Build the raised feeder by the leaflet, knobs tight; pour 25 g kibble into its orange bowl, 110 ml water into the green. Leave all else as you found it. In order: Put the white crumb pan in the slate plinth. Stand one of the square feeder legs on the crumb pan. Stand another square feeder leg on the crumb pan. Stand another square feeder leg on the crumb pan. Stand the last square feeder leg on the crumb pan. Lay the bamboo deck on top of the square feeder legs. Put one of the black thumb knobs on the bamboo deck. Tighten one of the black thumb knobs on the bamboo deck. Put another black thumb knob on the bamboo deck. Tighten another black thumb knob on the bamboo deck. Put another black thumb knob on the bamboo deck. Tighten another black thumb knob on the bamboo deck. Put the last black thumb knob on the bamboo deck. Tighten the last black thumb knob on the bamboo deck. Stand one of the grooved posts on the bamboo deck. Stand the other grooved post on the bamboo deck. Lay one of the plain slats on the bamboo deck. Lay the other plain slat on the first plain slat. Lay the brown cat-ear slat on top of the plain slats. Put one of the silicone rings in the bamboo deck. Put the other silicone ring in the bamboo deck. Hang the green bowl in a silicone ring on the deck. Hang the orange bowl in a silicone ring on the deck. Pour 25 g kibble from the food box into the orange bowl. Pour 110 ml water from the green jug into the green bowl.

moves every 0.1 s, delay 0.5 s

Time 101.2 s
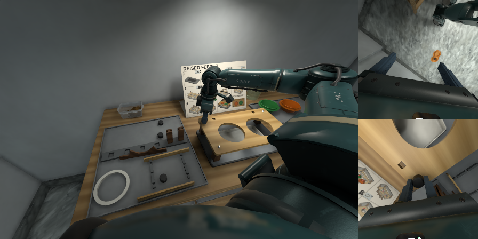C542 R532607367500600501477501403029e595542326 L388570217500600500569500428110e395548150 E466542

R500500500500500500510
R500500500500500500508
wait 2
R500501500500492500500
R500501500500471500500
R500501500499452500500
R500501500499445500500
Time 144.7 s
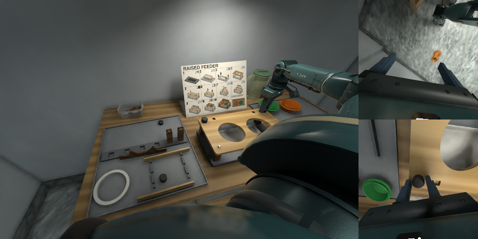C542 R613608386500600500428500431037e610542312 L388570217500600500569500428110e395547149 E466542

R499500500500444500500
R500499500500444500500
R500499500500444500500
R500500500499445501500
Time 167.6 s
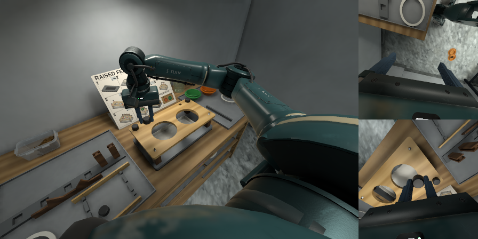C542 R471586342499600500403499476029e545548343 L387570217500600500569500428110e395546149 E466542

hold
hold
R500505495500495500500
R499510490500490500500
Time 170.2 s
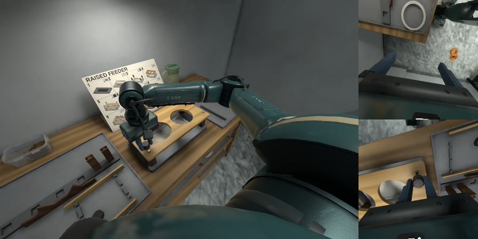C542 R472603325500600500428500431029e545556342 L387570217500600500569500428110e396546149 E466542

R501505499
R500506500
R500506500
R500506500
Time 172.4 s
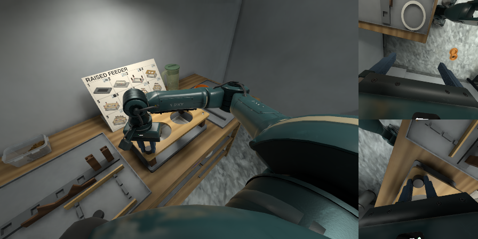C542 R473607323500600501403500526029e546561341 L387570217500600500569500428110e396546149 E466542

R499501500501555501500
R499501500501556501500e502498501
R499501500501556501500
R500501500501555501500
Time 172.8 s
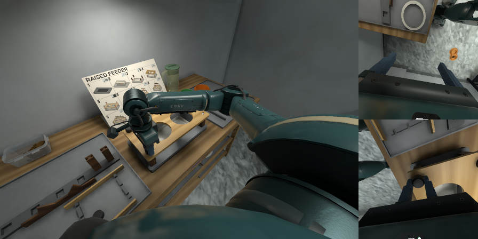C542 R474607323500600501453500588029e546564340 L387570217500600500569500428110e396546149 E466542

R500501500501556501500
R500501500501556500500e501495502
R500502500500555500500
R500502500500556500500
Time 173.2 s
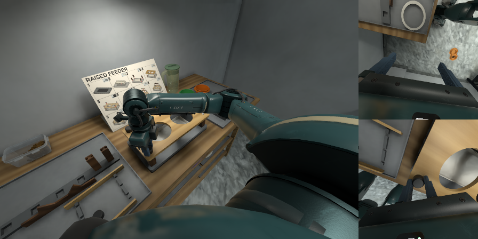C542 R473607323500600500532500595029e546565340 L387570217500600500569500428110e396546149 E466542

R500502500501556500500
R500502500501555500500e501497501
R500502500500555501500
R500502500500555501500e501500500
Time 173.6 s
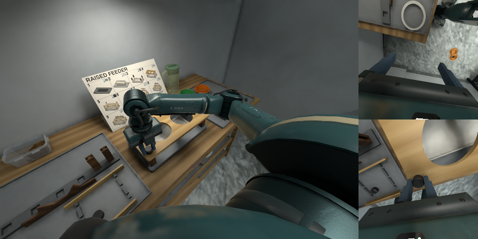C542 R473607323500600501591500542029e546565340 L387570217500600500569500428110e396546149 E466542

R500502500500552500500
R499502500500533500500
hold
hold
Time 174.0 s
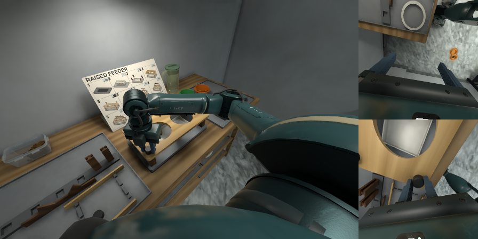C542 R473607323500600501593500462029e546565340 L387570217500600500569500428110e396546149 E466542

hold
R500500500500500500500
hold
hold
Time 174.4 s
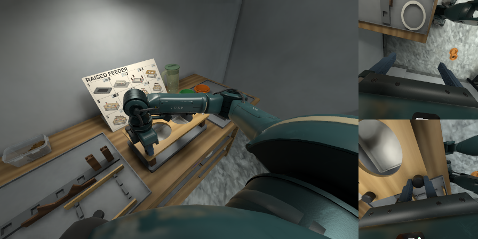C542 R473607323500600500555500417029e546566340 L387570217500600500569500428110e396546149 E466542

hold
R500500500500500500510
R500500500500500500508
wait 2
R500500500500491500500
R499501500500470500500
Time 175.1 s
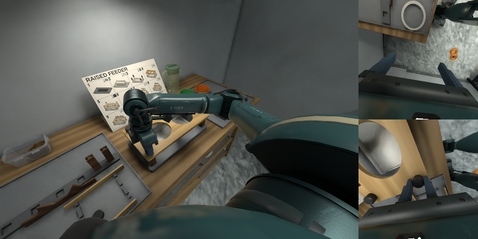C542 R474607323500600500555500416030e546566339 L387570217500600500569500428110e396546149 E466542

R499502500500453500500
R500501500500445500500
R501500500500445500500
R500500500500445500500
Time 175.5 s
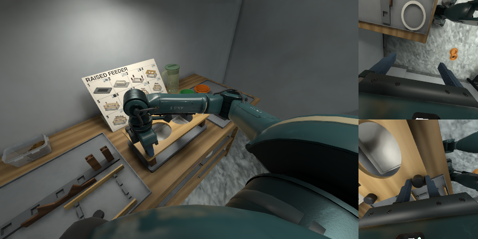C542 R474607323500600500559500419037e546566339 L387570217500600500569500428110e396546149 E466542

R500500500500444500500
R500500500500444499500
R500500500500444499500
R500500501500444500500
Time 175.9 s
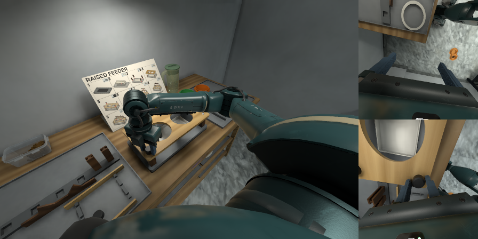C542 R473607323500600501598501480037e546564340 L387570217500600500569500428110e396546149 E466542

R501500500500445500500
R500500500500444500500
R500500500500444499500
R500500500500444499500
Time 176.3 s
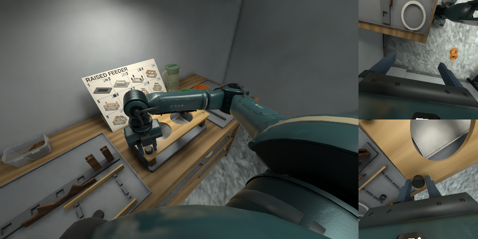C542 R473607323500600501581500558037e546561341 L387570217500600500569500428110e396546149 E466542

R500500500500444500500
R500500500500444500500
R500500500500445499500
R500500500500445499500
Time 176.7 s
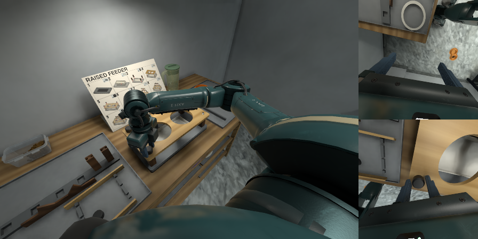C542 R474608323500600501513499599037e546559341 L387570217500600500569500428110e396546149 E466542

R500500500499444499500
R500500500499444499500e499493501
R500500500500444500500
R500500500500445500500
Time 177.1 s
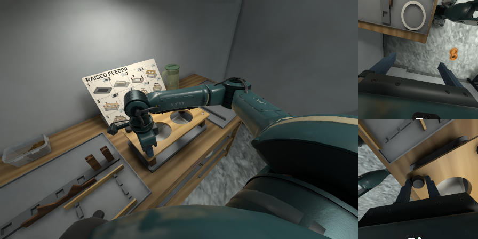C542 R473607323499600501437499578037e546556342 L387570217500600500569500428110e396546149 E466542

R500500500500445499500
R500500500500445499500
R500500500500444499500
R500500500500445500500
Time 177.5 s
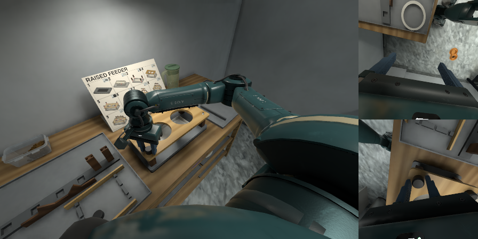C542 R473608323499600501400499506037e546554342 L387570217500600500569500428110e396546149 E466542

R500500500500444500500
R500500500500444499500
R500500500500453499500
R500500500500474499500
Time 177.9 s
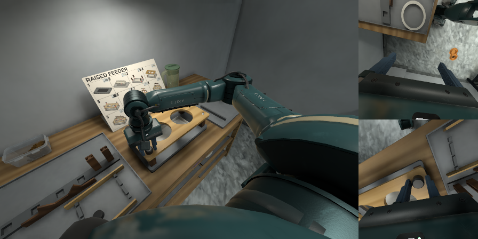C542 R474608323500600501427501432037e546552343 L387570217500600500569500428110e396546149 E466542

R500500500500492500500
hold
R500500500500500500463
hold
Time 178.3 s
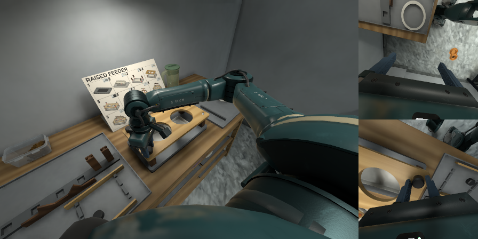C542 R473608323500600501496501400037e546551343 L387570217500600500569500428110e396546149 E466542

hold
hold
R500500500500509500500
R500500500500530500500
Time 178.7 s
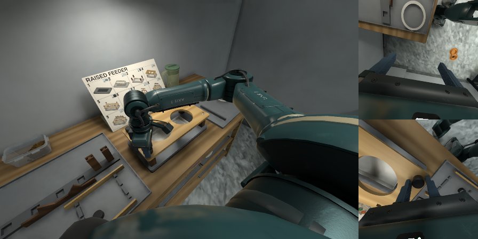C542 R473608323500600501503501400036e546551343 L387570217500600500569500428110e396546149 E466542

R500500500500548501500e500499500
R500500500500555501500
R500500500500555501500
R500500500500556501500
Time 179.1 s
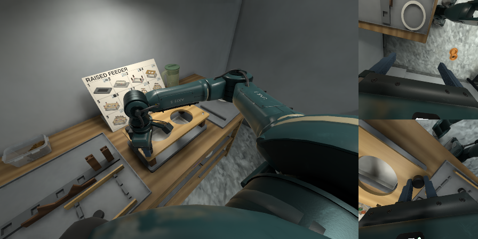C542 R474608323500600501498501400029e546551343 L387570217500600500569500428110e396546149 E466542

R500500500500556501500
R500500500500556501500
R499500500500556501500
R499500500501556501500
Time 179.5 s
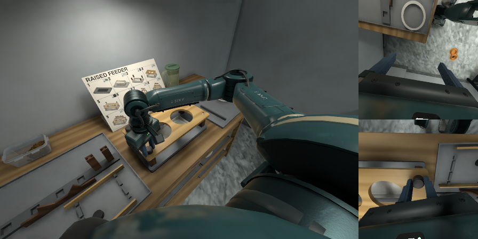C542 R474608323500600501431500428029e546551343 L387570217500600500569500428110e396546149 E466542

R499500500501557501500
R499500500501556501500
R499500500500556501500
R499500500501556501500
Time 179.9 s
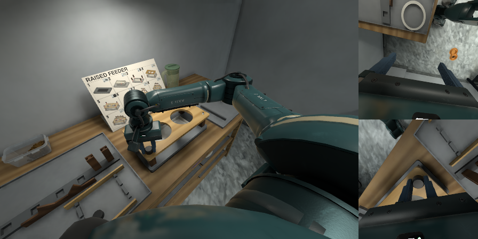C542 R474608323500600500400500501029e546554342 L387570217500600500569500428110e396546149 E466542

R500500500501556501500
R500500500501556501500
R500500501501556501500e502501500
R500500501501555501500
